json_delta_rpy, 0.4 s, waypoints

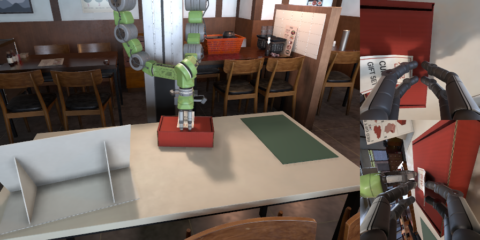R 458 156 117, 89 -1 -46, -46 0 -89, 22, tips 19 -19 146, 18 19 147, -18 19 146, -18 -19 147. L 569 154 93, 5 0 -100, 100 -1 5, 6, tips 19 10 146, 18 -12 147, -18 -10 147, -18 10 147. Base. Camera 1590 172 622, -90 -4 -44, -4 100 -1

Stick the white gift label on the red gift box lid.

{"right": {"position": {"x": -1.9, "y": 0.8, "z": -1.4}, "rotation": {"roll": 0.0, "pitch": 0.1, "yaw": 0.0}, "thumb": {"thumb_x": 0.0, "thumb_y": 0.4, "thumb_z": 0.0}, "index": {"index_x": 0.0, "index_y": 0.1, "index_z": -0.3}, "ring": {"ring_x": 0.0, "ring_y": 0.7, "ring_z": 0.0}}, "left": {"position": {"x": -13.6, "y": 1.4, "z": 1.0}, "rotation": {"roll": -0.3, "pitch": -0.1, "yaw": -0.2}, "grip": 0.00, "thumb": {"thumb_x": 0.0, "thumb_y": 0.1, "thumb_z": 0.0}, "index": {"index_x": 0.0, "index_y": 4.9, "index_z": -1.6}, "middle": {"middle_x": 0.0, "middle_y": 0.8, "middle_z": -0.2}, "ring": {"ring_x": 0.0, "ring_y": -0.1, "ring_z": 0.0}}, "base": {"forward": 0.2, "left": -0.2, "turn_left": 0.0}}
